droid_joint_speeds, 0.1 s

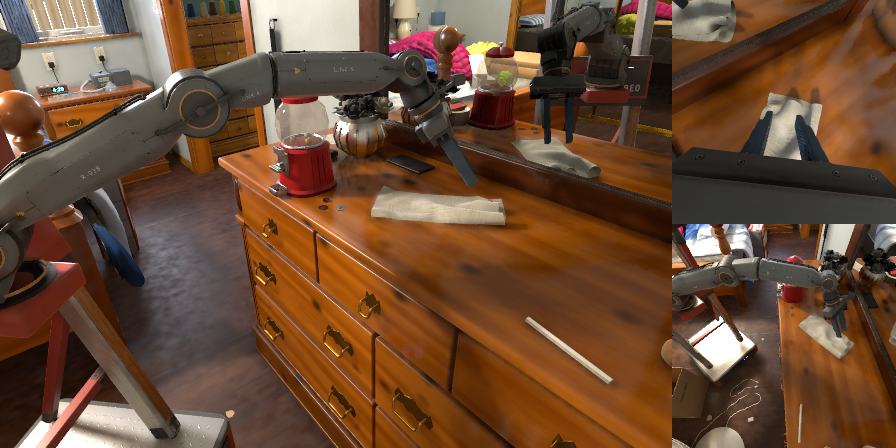R joints -31 60 35 -22 58 38, 929 409 920, 56 -3 -83, 0 -100 4, 42. Torso joints 486. Camera 785 -546 1328, -15 86 -49, 99 15 -4

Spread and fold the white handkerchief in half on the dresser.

[-0.02, 0.36, -0.31, -0.78, -0.15, 1.03, 0.67, 0.000]
